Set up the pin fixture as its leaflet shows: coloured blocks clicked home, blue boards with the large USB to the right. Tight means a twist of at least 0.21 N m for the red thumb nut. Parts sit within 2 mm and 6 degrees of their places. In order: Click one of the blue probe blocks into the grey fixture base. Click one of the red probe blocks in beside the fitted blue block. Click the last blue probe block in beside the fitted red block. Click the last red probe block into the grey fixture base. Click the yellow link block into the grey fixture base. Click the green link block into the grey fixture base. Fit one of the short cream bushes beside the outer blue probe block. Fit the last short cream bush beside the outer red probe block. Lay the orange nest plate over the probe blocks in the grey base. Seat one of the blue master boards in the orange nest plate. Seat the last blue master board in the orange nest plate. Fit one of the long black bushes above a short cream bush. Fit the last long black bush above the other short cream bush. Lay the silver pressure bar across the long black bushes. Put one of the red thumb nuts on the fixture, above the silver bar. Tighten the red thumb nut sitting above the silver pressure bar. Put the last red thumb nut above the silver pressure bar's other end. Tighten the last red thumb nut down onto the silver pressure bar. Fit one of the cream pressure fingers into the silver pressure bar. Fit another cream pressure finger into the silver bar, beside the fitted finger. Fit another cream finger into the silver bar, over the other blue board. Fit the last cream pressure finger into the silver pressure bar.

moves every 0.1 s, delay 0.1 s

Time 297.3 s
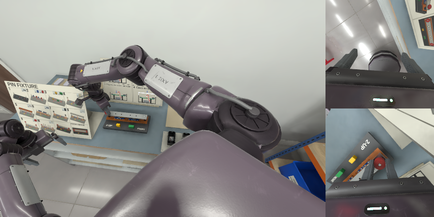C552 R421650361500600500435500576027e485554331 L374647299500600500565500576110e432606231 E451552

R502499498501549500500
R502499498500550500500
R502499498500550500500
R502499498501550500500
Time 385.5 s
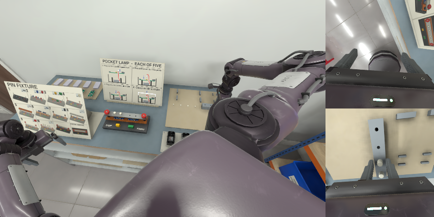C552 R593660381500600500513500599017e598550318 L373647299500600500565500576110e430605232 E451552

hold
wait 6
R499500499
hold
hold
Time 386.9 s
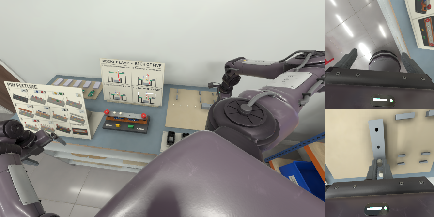C552 R592656381500600500514500599012e599549316 L373647299500600500565500576110e430605232 E451552

R495462497
R478468494
R460477491e498488502
R449486491e494487509
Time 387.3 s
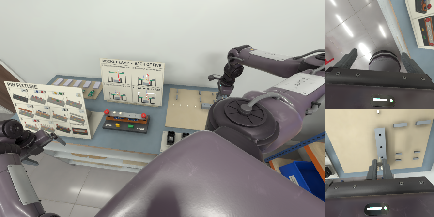C552 R586644380500600501514499599012e601548312 L373647299500600500565500576110e429605232 E451552

R445492489
R445494488
R446495488e489501517
R446496489
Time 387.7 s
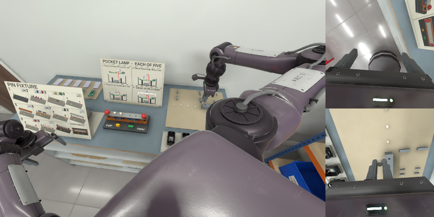C552 R559640375500600500514500599012e598545317 L374647299500600500565500576110e430605232 E451552

R446496488
R446495489
R447495489
R446495488
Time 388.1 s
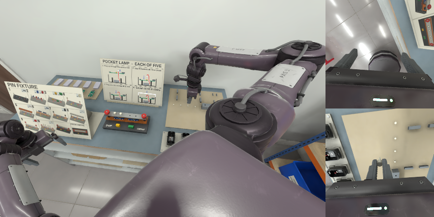C552 R538639372500600500514500599012e593548324 L374647299500600500565500576110e430605232 E451552

R446495488
R446495489
R446496489500499500500
R447496489
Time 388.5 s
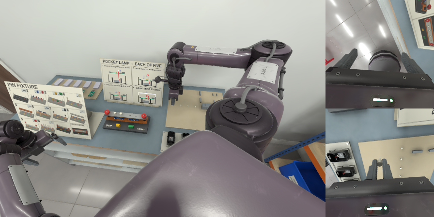C552 R515637367500600500513500599012e581552336 L374647299500600500565500576110e430605232 E451552

R447495488e457504524 Le498498502
R446495488e454496522
R446494489e451491519
R447495488e449489515
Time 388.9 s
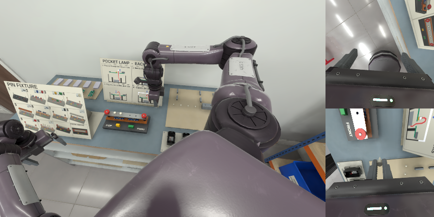C552 R488635362500600500513500599012e558552348 L374647299500600500565500576110e430605232 E451552

R446496488e446484511
R447497489e443479506
R449499489e444479501
R456503490e450484497
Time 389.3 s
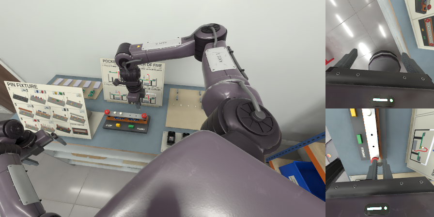C552 R467634358501600500513500599012e540546351 L374647299500600500565500576110e431605232 E451552

R466508492e461494496
R481513496e475503497
R494515498e488508499
R500510499e496505500
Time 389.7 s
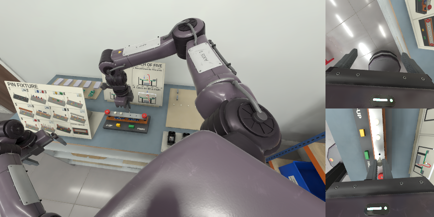C552 R455639356501600500513500599012e525543350 L374647299500600500565500576110e431605232 E451552

hold
R501499498
hold
R500500498
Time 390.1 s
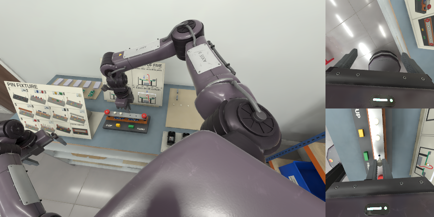C552 R455641356500600500513500599012e524544350 L374647299500600500565500576110e431605232 E451552

R500502498
R501504497
R501504498
R501503498
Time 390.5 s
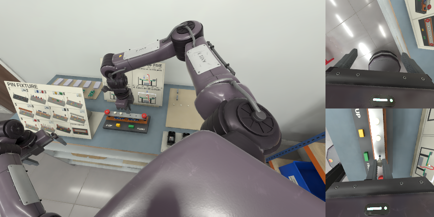C552 R455643356500600500513500599012e523544350 L374647299500600500565500576110e431605232 E451552

R500503498
R500505498
hold
R501500499
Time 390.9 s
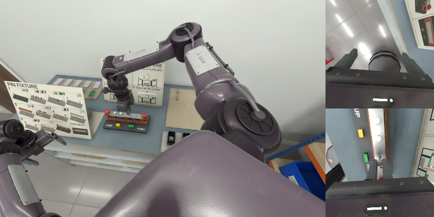C552 R455645356500600500513500599012e523545350 L374647299500600500565500576110e431605232 E451552

hold
hold
hold
hold
R500504499
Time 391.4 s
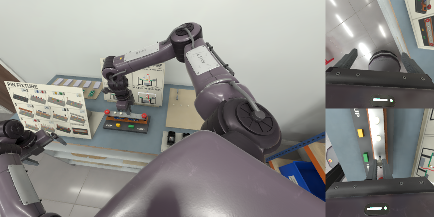C552 R455645356500600500513500599012e523545350 L374647299500600500565500576110e431605232 E451552

R500509499
R500512499
R501511498
R501508498
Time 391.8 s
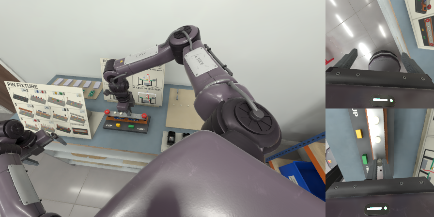C552 R455649356500600500513500599012e522548350 L374647299500600500565500576110e431605232 E451552

R501505498
R500503498
hold
hold
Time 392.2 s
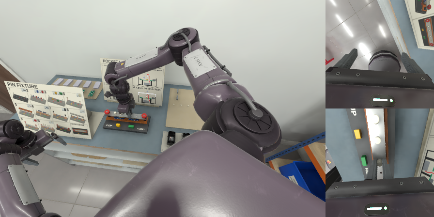C552 R455651356500600500513500599012e522549350 L374647299500600500565500576110e431605232 E451552

R500499498500500500510
hold
hold
hold
hold
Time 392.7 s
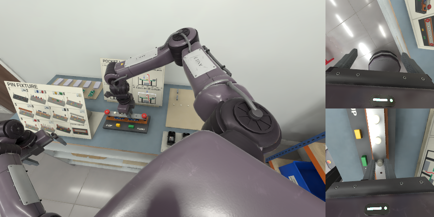C552 R455651356500600500513500599022e522549350 L374647299500600500565500576110e431605232 E451552

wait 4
R504490499
R509483500500500500508
R521484502
R535489504e531493503
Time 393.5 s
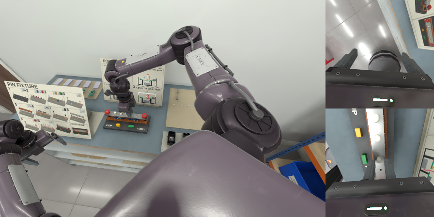C552 R457648356500600500513500599022e525547350 L374647299500600500565500576110e431605232 E451552

R546493507e541496502
R551497508e544498499
R553499507
R553500507
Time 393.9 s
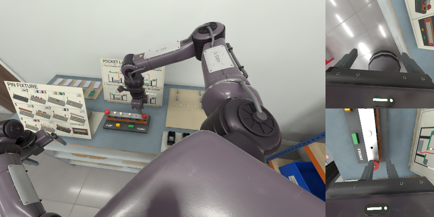C552 R475644359500600500513500599030e542545351 L374646299500600500565500576110e431605232 E451552

R554500508
R554501507
R553501507
R553500508
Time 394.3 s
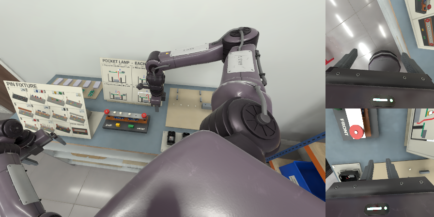C552 R498644363500600500513500599030e565548345 L374646299500600500565500576110e431605232 E451552

R554500508
R553501507
R553501507e532509473
R553500507e528504474
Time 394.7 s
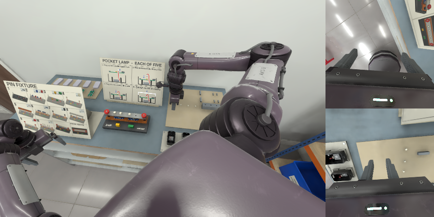C552 R522645367500600500513500599030e584554334 L374646299500600500565500576110e430605232 E451552

R553500507e524498475
R554501507e521494476
R553501508e516490481
R553500508
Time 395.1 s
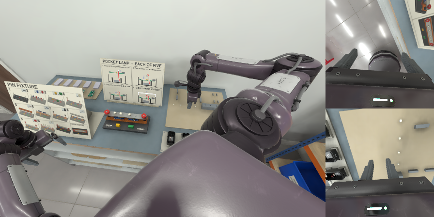C552 R545646370500600500513500599030e596555321 L374647299500600500565500576110e430605232 E451552

R553500508
R553500508
R553500508e505490491
R553501507
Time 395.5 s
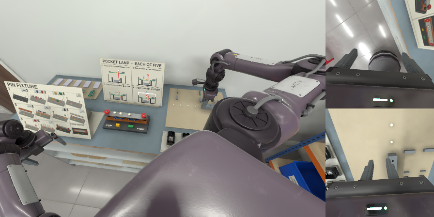C552 R572647375500600500513500599030e601550312 L374647299500600500565500576110e430605232 E451552

R552502507
R550504507
R543507506
R534510505
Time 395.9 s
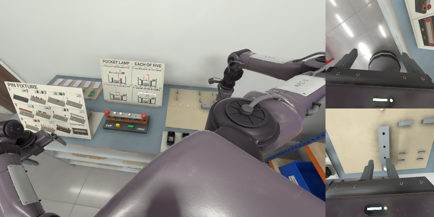C552 R592649378500600500513500599030e602549311 L373647299500600500565500576110e429605232 E451552

R521512502
R509513500
R502508499
R500502499
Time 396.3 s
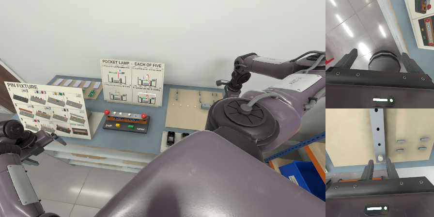C552 R602655380500600500513500599030e600549314 L373647299500600500565500576110e429605232 E451552

hold
hold
R500504498
R500510499
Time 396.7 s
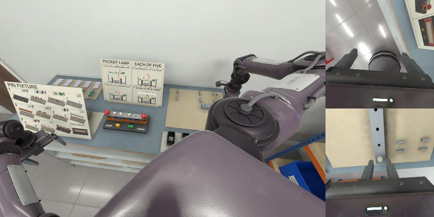C552 R602655380500600500513500599030e600549314 L373647299500600500565500576110e429605232 E451552

R500513500e496508507
R499512499e497507507
R499506499
hold
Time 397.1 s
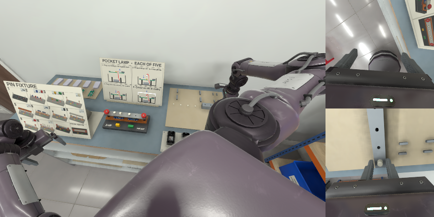C552 R601660380500600500513500599030e599551316 L373646299500600500565500576110e430605232 E451552

hold
R500498498501500500470
hold
hold
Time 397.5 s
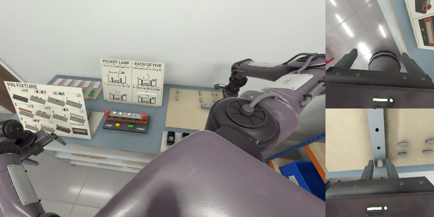C552 R601660380500600500513500599030e599551316 L373647299500600500565500576110e430605232 E451552

hold
hold
hold
hold
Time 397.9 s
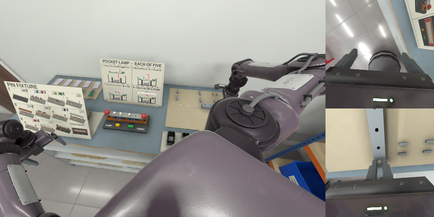C552 R601660380500600501513499599012e599551316 L373647299500600500565500576110e429605232 E451552

hold
R500490498
R500479498
R500467498
R495462497
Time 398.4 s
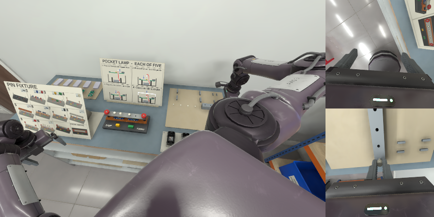C552 R601654380500600501513499599012e600550314 L373647299500600500565500576110e429605232 E451552

R477468494
R459477492
R449486491e497491504
R446492489e494488509
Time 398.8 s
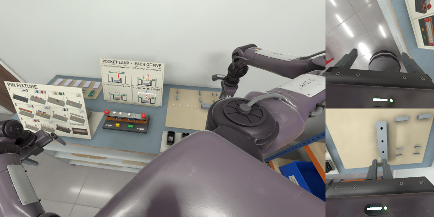C552 R589642378500600501513499599012e603547309 L373647299500600500565500576110e429605232 E451552

R445495488
R446495489e492498514
R446495489
R446496488
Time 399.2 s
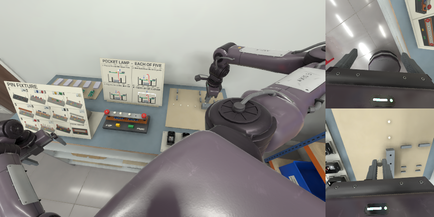C552 R565640374501600501513499599012e601543313 L374647299500600500565500576110e430605232 E451552

R446495488
R446495489
R446495489
R446495489
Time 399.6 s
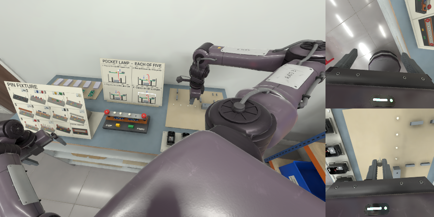C552 R542638369500600501513499599012e595546321 L374647299500600500565500576110e430605232 E451552

R446495489
R446496488
R446496488
R446495488
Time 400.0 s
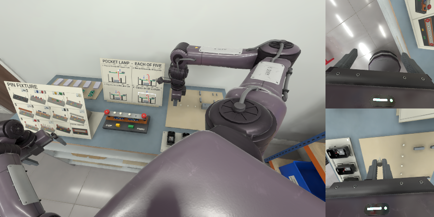C552 R518637365500600501513499599012e584551333 L374647299500600500565500576110e430605232 E451552

R448495489e458505526 Le498498501
R448495489e456497524
R447494490500500501500e453495521
R447496488e449493518 Le498498501
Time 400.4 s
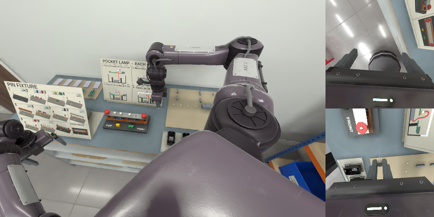C552 R491635360500600500513500599012e562553347 L374647299500600500565500576110e430605232 E451552

R447497488e446487514 Le498498501
R449499489e446483509
R456503490e449484504
R464508492e457488501
